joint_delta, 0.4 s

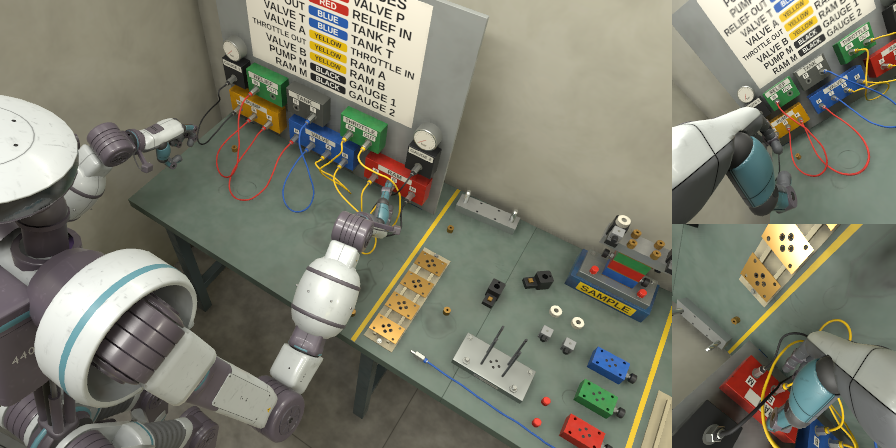R joints 31 16 -2 110 19 -67 173, 792 -269 931, 97 23 -1, 1 -9 -100, 56, tips 21 12 156, 26 109 158, 7 66 130. L joints 17 33 -1 139 16 -74 26, 579 279 974, 34 -1 -94, -94 0 -34, 18, tips 24 -31 133, 25 -85 135, 9 -54 93. Torso joints 500. Base. Camera -68 -651 2067, 50 32 -80, 56 -83 2

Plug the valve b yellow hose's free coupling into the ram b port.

R500500500500500500500563t500472495i508520496m503563525 L500500500500500500500501t500500500i500500500m500500500 B500500500
